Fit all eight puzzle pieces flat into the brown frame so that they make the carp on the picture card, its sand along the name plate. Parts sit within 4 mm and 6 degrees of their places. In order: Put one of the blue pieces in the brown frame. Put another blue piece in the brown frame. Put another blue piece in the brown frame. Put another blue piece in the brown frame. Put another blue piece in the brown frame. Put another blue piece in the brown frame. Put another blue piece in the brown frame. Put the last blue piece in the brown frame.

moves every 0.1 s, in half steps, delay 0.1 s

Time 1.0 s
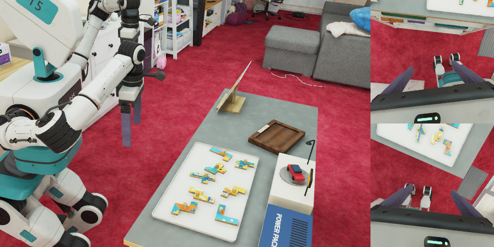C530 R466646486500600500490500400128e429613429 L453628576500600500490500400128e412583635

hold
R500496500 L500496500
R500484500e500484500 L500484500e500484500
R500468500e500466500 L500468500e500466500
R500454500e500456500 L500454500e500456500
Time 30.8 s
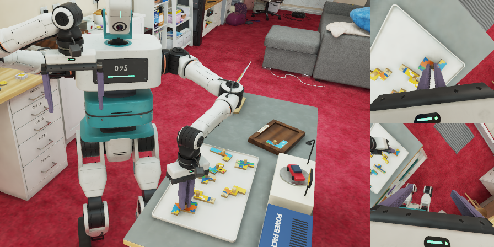C530 R427622475500600500404500472128e361588489 L513702465500600500412500453012e549627530

L503432503500498500500
L515434517500488500500
L530456536502474501500
L549474555501460503500
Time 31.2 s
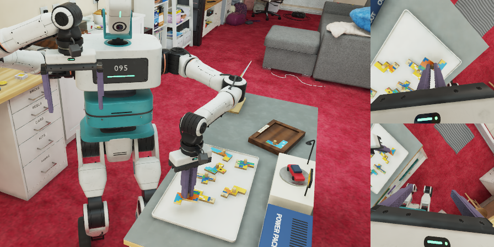C530 R427622475500600500404500472128e361588489 L515690467501600500415500447012e551622532

L564486574501448503500
L575492590502438501500
L583494597502432501500
L586496601502430501500
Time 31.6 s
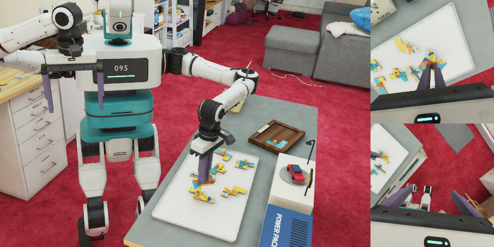C530 R427622475500600500404500472128e361588488 L530687484500600499444499417012e564621548

L586496601502430501500
L586496601502430501500
L586498601502430501500
L586500601502430501500
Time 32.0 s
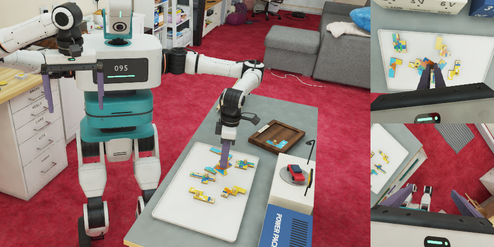C530 R427622475500600500404500472128e361588488 L549686506500600499494499400012e575621574

L586500601502430501500
L586500601502430501500
L586502601503430499500
L586502601503430499500
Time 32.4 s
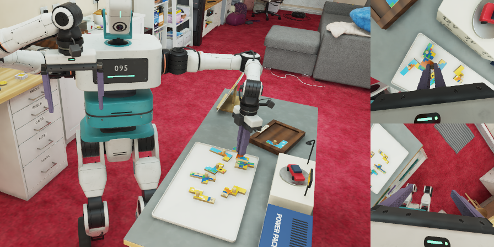C530 R427622475500600500404500472128e361588488 L568685528500600499547499411012e576620600

L587504599502430501500
Re500500500 L587506599502430501500e469502580
L586506601501430498500
L586506601501430498500
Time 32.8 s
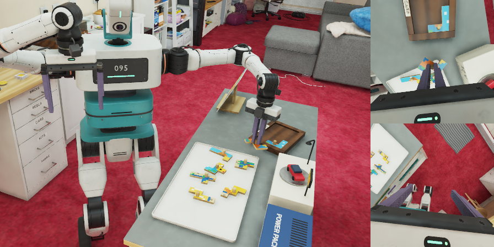C530 R427622475500600500404500472128e361588488 L588686550499600500586500448012e570619621

L584508600502432501500
L575508585500440500500
L562508569501450498500e486504522
L541512547503466499500
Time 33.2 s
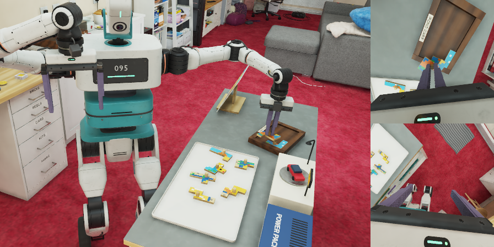C530 R427622475500600500404500472128e361588488 L605688570499600499600501495012e564618632

L524518530501480498500
L512526514501492498500
L503528503
L501522498
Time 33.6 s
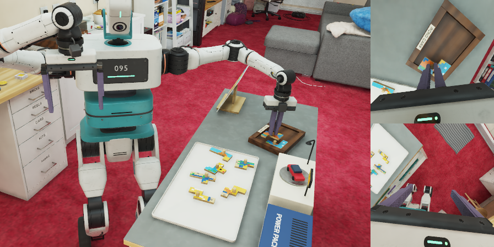C530 R427622475500600500404500472128e361588489 L610693576500600500600500508012e563619634

L501512498
L500504500
hold
hold
hold
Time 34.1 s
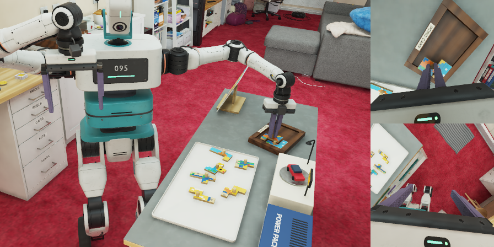C530 R427622475500600500404500472128e361588488 L610695576500600500600500508012e563619633

L500502500
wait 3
L501502498
L502504496
L501508498
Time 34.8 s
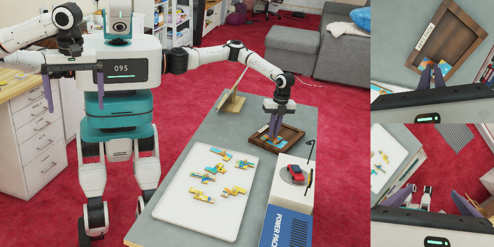C530 R427622475500600500404500472128e361588488 L610695576500600500600500508012e563619633

L501510498
L501508498
L500506496
L500506496
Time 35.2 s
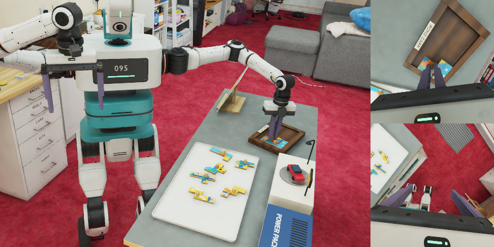C530 R427622475500600500404500472128e361588488 L610697575500600500600500508012e563619633

hold
hold
L500504500500500500510
L500504500500500500508
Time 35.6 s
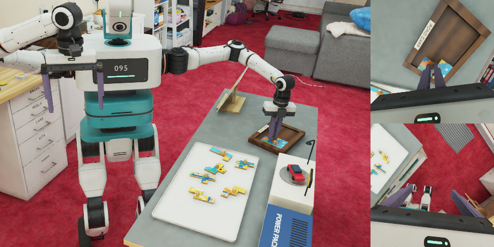C530 R427622475500600500404500472128e361588488 L610698575500600500600500508012e564619632

hold
hold
hold
hold
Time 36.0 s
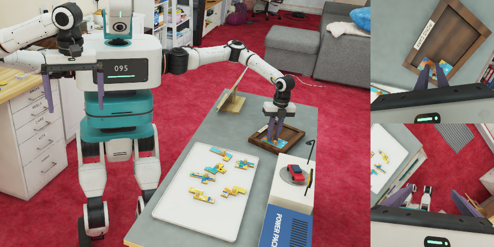C530 R427622475500600500404500472128e361588489 L610698575500600501600500508020e564619632

L500494500
L500474500
L496458498
L483466493
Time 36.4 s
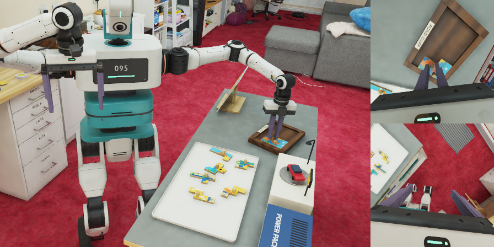C530 R427622475500600500404500472128e361588488 L610695575500600500600500508020e564618632

L466486484500500500503e496508509
L445494471500502500500
L427494463500502500506
L411494459500502500500
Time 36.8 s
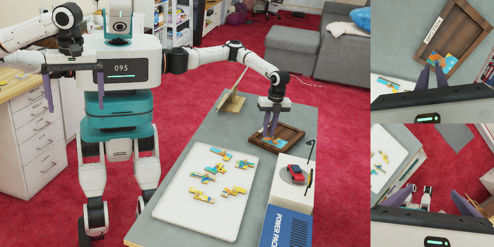C530 R427622475500600500404500472128e361588488 L601691570500600500600500507020e562619634

L403494453499502502508
L401496452499502502500e509506489
L399500451499502502500
L400504450499504502500
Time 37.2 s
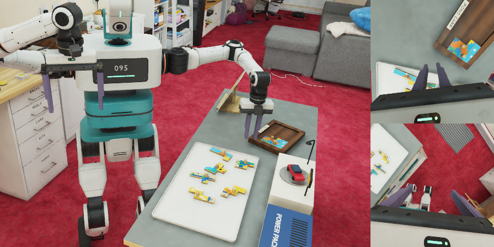C530 R427622475500600500404500472128e361588488 L579690560501600500600499506028e563619634

L402508450
L414516458
L430522466501502503500
L452520476
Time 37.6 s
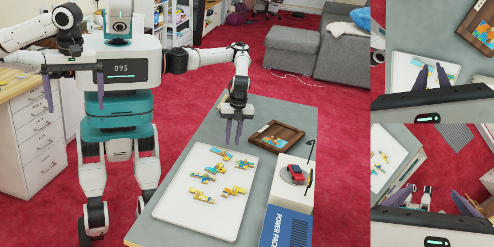C530 R427622475500600500404500472128e361588488 L559692550501600500600499504028e567618626

L469512485499502502500
L485506494
L494504498
hold
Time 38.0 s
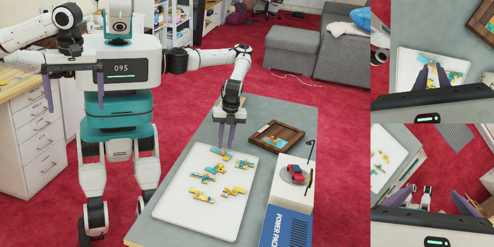C530 R427622475500600500404500472128e361588488 L553695548500600500600500503028e570619620

hold
hold
L501518498
L501536498
L500532500
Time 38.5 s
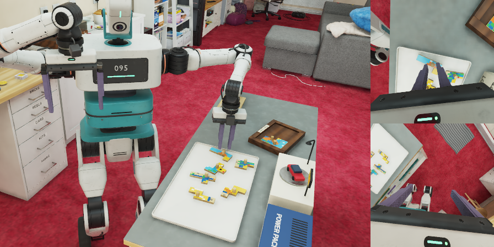C530 R427622475500600500404500472128e361588488 L553697547500600500600500503028e570619620

L500518500
L500508500
hold
hold
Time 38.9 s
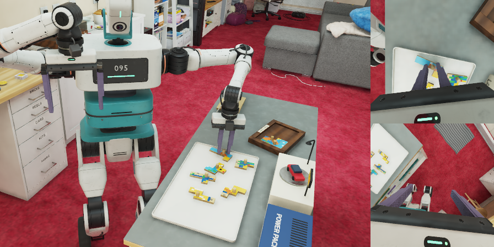C530 R427622475500600500404500472128e361588488 L553702547500600500600500503028e571619619

L500500500500500500472
hold
hold
hold
hold
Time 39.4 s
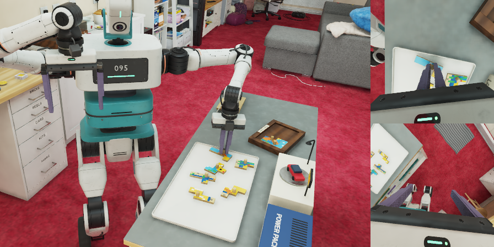C530 R427622475500600500404500472128e361588488 L553702547500600500600500503012e571619619

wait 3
L500464500
L504432502500502500500e495504517
L520434510500512500500e490506524
L540452519500524500500
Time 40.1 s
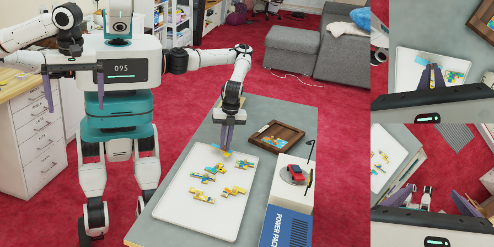C530 R427622475500600500404500472128e361588488 L554694547500600500600500502011e570619620

L566470529500540500500
L585484540501554498500
L602492547501564498500e478500536
L613492551501570498500e481504529
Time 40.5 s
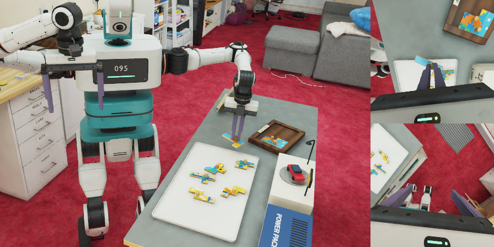C530 R427622475500600500404500472128e361588489 L567687553500600500596500473011e566619629

L617494553501574498500e487504521
L616498555501574498500e494502510
L617502553502574496500
L617504553502574496500
